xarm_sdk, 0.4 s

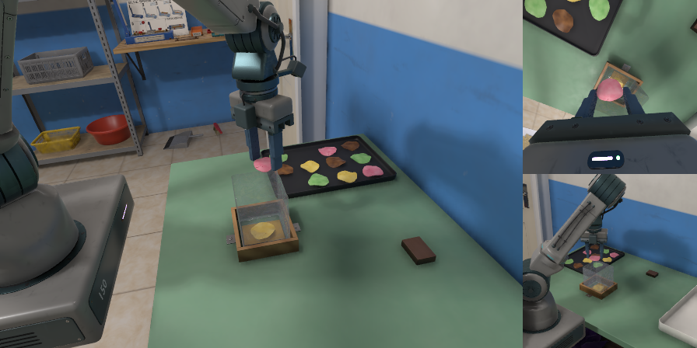R 466 78 149, 1 0 -100, 54 -84 1, 48. Base. Camera 389 -451 451, 11 84 -53, 98 -18 -9
arm.set_servo_cartesian([466.2, 77.6, 149.2, 179.6, -0.1, 32.6])
arm.set_gripper_position(372)
base.move(0.0, 0.0, 0.0)

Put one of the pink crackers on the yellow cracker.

arm.set_servo_cartesian([443.9, 39.3, 149.1, 179.9, 0.1, 29.9])
arm.set_gripper_position(369)
